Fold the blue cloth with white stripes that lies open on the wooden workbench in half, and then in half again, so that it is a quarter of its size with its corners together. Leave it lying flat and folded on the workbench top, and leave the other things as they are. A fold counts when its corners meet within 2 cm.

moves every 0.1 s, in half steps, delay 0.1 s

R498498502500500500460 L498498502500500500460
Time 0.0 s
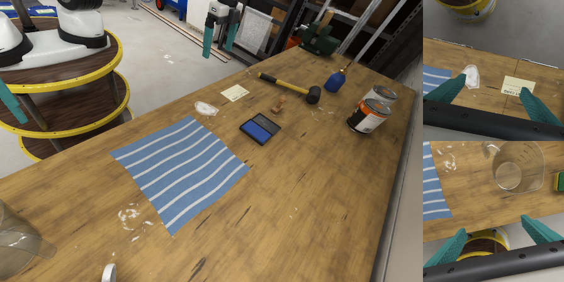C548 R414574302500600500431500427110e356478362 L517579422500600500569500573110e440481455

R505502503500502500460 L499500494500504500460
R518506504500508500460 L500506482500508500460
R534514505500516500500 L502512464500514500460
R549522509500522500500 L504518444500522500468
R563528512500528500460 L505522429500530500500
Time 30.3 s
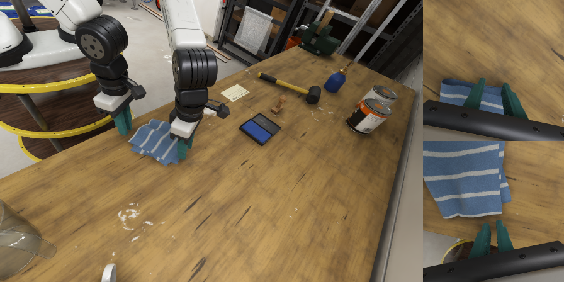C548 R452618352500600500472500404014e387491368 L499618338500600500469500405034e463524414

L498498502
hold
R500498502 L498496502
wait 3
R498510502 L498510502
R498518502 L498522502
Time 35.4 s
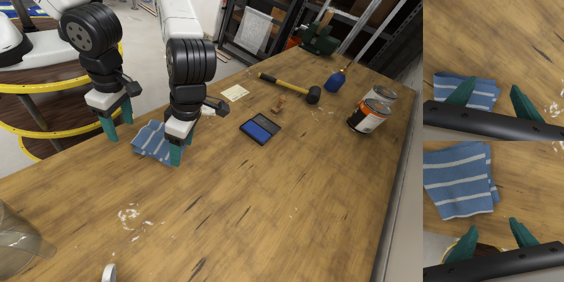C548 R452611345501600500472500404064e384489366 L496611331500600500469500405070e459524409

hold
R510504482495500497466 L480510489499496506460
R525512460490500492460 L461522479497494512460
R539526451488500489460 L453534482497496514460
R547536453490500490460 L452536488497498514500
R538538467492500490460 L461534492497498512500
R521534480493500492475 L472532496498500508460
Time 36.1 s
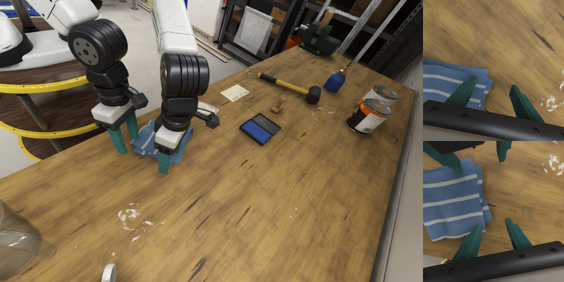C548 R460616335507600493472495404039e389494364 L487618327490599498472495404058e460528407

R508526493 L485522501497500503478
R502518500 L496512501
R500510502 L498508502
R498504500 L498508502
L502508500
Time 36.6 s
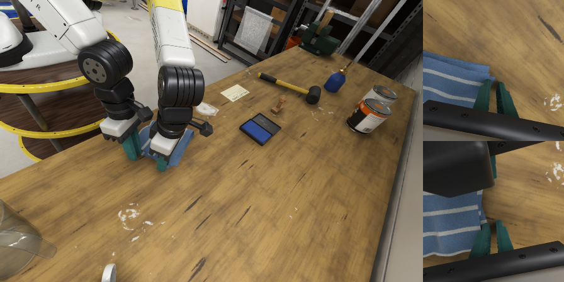C548 R463623333510599490472493404014e393498363 L484623326487599496473493404014e461530407

L508508502
L512508501
L514508501
L514508503
L514506503
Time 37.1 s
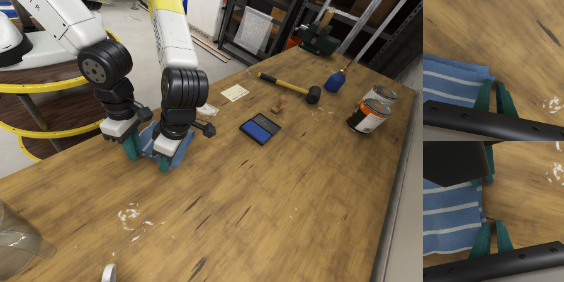C548 R463623332510599490472494404014e393498362 L486623326486599496473493404014e461532406

R498500502 L512502503
R496492501500500502510 L507494504500500498526
R489472504502500502500 L509478506501500496500
R479452512503500505540 L515460507501502494540
R460446532509500508540 L525450516503502488540
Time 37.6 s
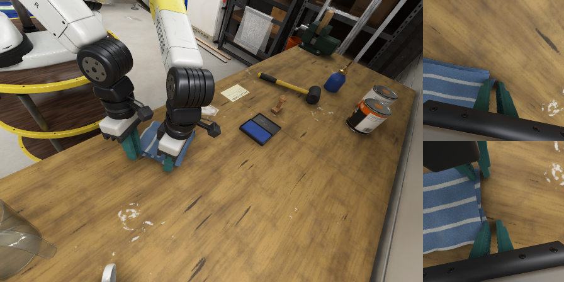C548 R463621333509599491472494404014e391497363 L489621326487599497473493404014e461532406

R450450551512500511531 L532452523503500484540
R456464550510500510500 L526462522503500486522
R471480539507500508500 L515474516502500490500
R485492521 L507488508
hold
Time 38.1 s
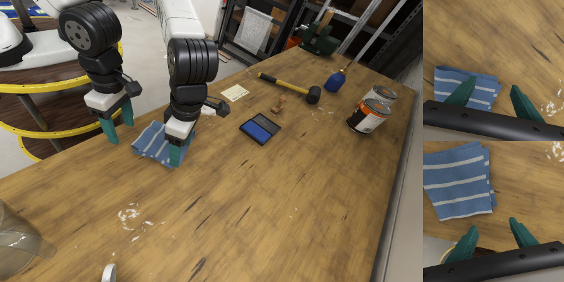C548 R453610343502600498472499404064e384489366 L496610330498600499472499404070e459524409

hold
hold
L496502499500504500469
L496506499500512498500
L495512497500520498500
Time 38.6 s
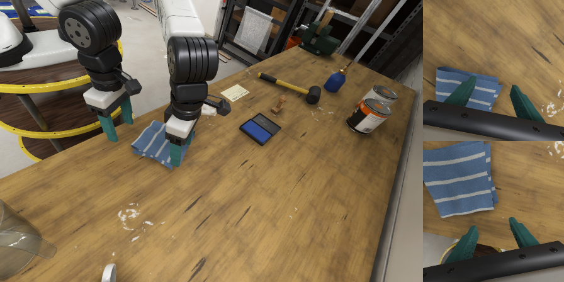C548 R452610344501600499472499404064e384489366 L496610330498600499471499404070e459525409

R498498502 L493516494500526500500
L493518494500530500500
L493518496498532498500
L495518497498534498500
L497516497500532500500
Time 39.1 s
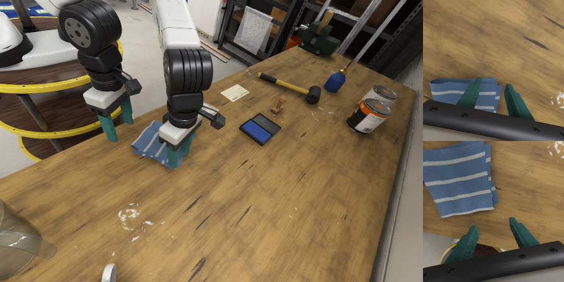C548 R452610344501600499472499404064e383489366 L495615329499600500448499415039e459527408

L496518499500532500500
L496518499500530498500
L496516499500522498500
L496516499498514500500
L498518502
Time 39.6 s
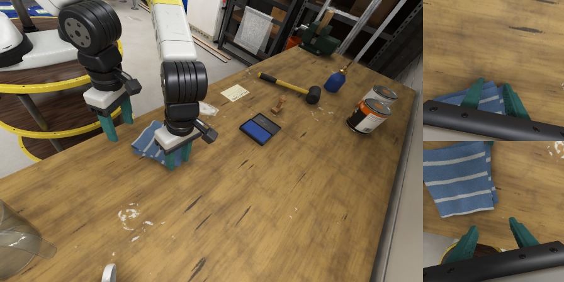C548 R452610344501600499472499404064e383489366 L494620328500600500426500432039e460531407

L498516502500502500500
L498512502
L498506502
hold
L498504502500500500495
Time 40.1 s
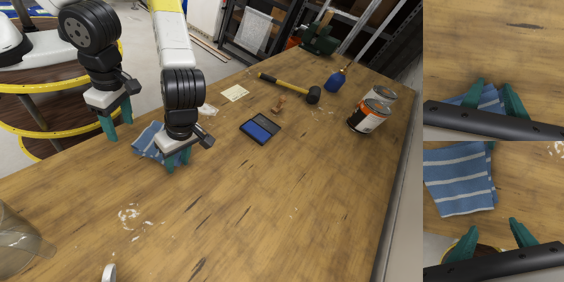C548 R452610344501600499472499404064e383489366 L494623328500600500424500435039e461532406

hold
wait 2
L498504502
hold
L498504502498500500496
hold
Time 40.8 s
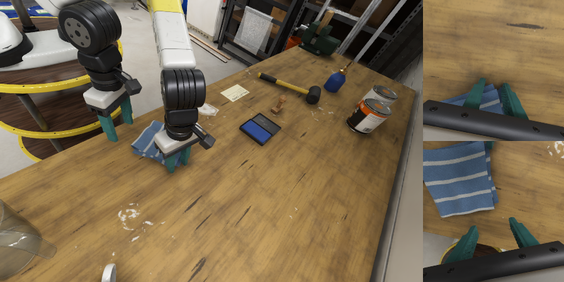C548 R452610344501600499472499404064e384489366 L494623328500600500424500435031e461532406

hold
hold
L498504502500500500495
hold
hold
hold
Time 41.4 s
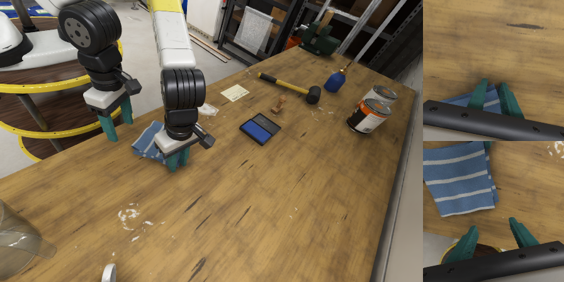C548 R452610344501600499472499404064e384489366 L494623328500600500424500435026e461532406

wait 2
L496498501
R498494502500500500508 L496490501500500500540
R498486502 L498476502500500500540
R498480502 L500464502498498500540
R497474503 L502450502498490500540
R495468505502500500500 L503440503500482500536
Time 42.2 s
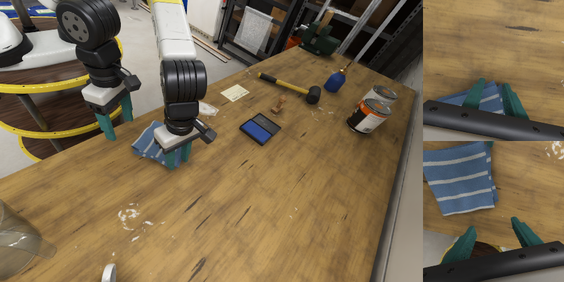C548 R452607344501600499472499404072e382488367 L494618328500600500425500434047e460530407

R492462509 L506432501500476500500
R490462510 L510430500500472500500
R489466512 L514436503500472500500
R490474510 L514448503500476500500
R492480509 L510462502500484500500
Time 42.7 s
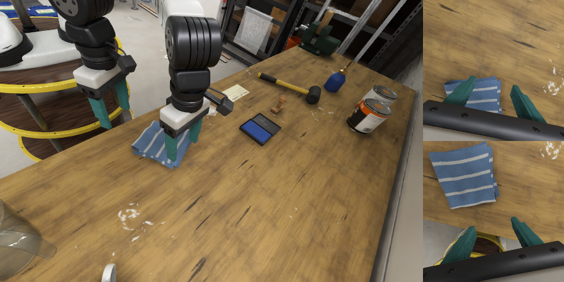C548 R450597346501600500472500404072e378484369 L498601328500600499443500418072e457524407

R492488507502500502500 L504476501500490500500
R495494505 L502488502
hold
hold
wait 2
L496510501500502500460
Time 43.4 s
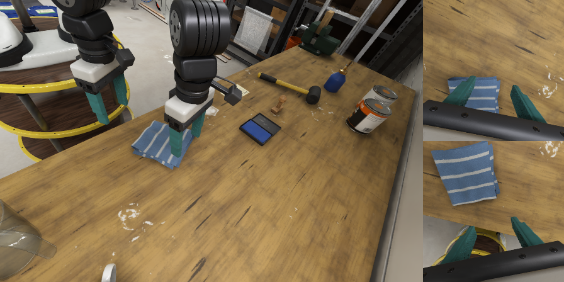C548 R449595347500600500472500404072e376482370 L499596328500600500448500415072e456524406

L490526500500506500460
L486548499500514500460e512524501
L482566498500520500500
L482578496500524500466
L484576497500526500500
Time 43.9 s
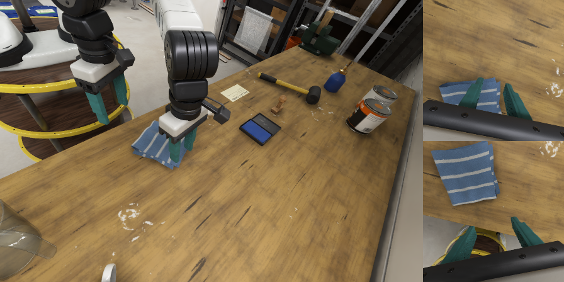C548 R449595347500600500472500404072e376482370 L496609327500600500438500421033e458527406

L490564500500518500500
L494546501498510500500
L496530501
L498516502
L498510502
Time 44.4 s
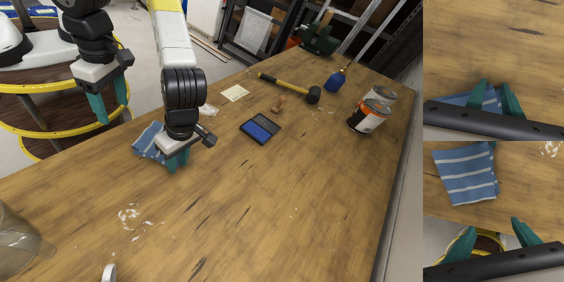C548 R449595347500600500472500404072e376482370 L495623326500600500429500429030e460533406

L498506502
L498504502
L498504502500500500490
L498504502500500500490
L498504502500500500490
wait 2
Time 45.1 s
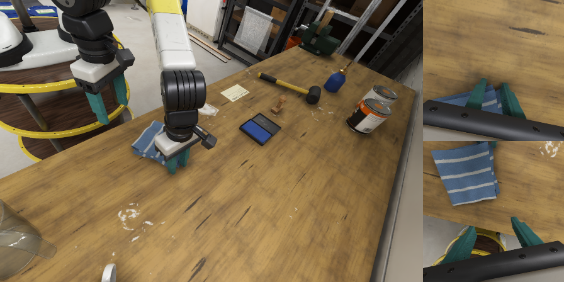C548 R449595347500600500472500404072e376482370 L495623326500600500429500429022e460533405

L496504501500500500503
L496504501500500500495
hold
hold
hold
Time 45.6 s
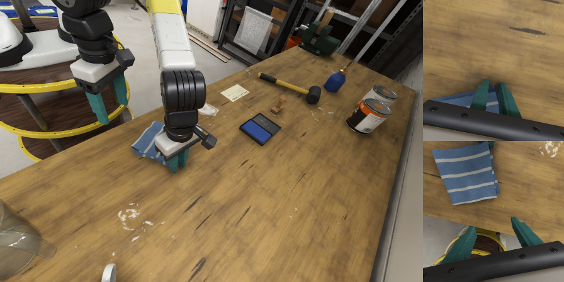C548 R449595347500600500472500404072e376482370 L495623327500600500429501429020e460533405

hold
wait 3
L498498502
L498488502498500502540
L498472502498500500540
L500456502500498500540
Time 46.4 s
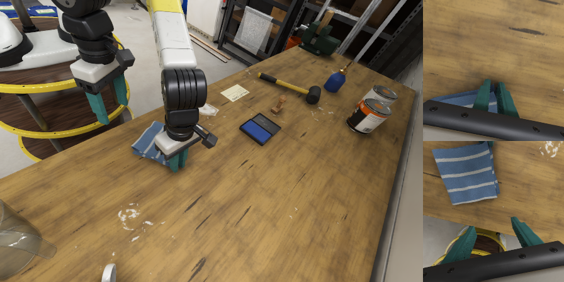C548 R449595347500600500472500404072e376482370 L495622327500600500429500429015e460533405

L502434502500488500540
L507420504500478500538
L513414507500474500500
L515422507500474500500
L513442507500480500500
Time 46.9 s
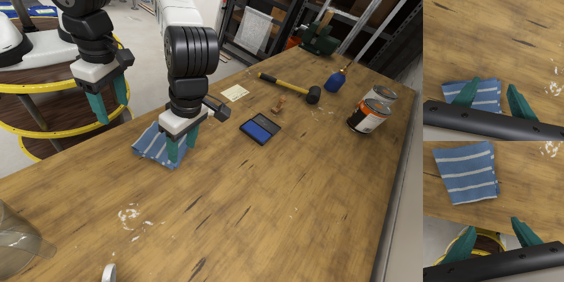C548 R449595347500600500472500404072e376482370 L497603327500600500442500419068e458526406

L507464506500488500500
L503484505
L500494502
hold
hold
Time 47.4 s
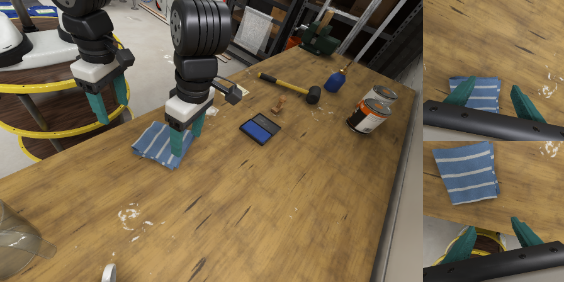C548 R449595347500600500472500404072e376482370 L499596328500600499448500415072e456524406

hold
hold
hold
hold
hold
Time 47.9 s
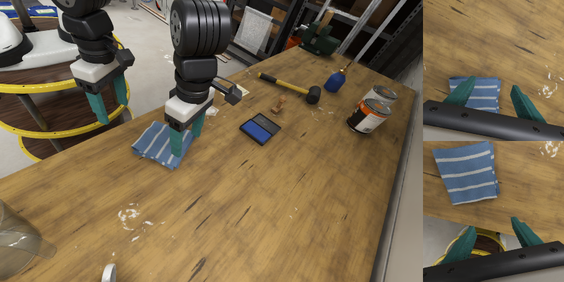C548 R449595347500600500472500404072e376482370 L499596328500600499448500415072e456524406

hold
hold
hold
hold
hold
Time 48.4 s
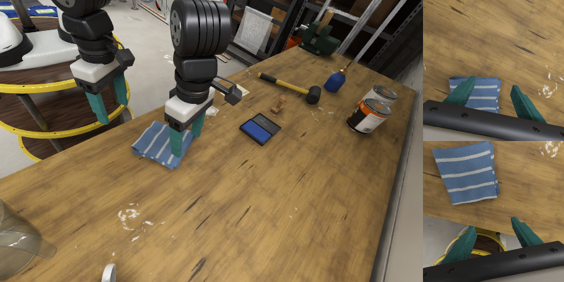C548 R449595347500600500472500404072e376482370 L499596328500600500448500415072e456524406

done
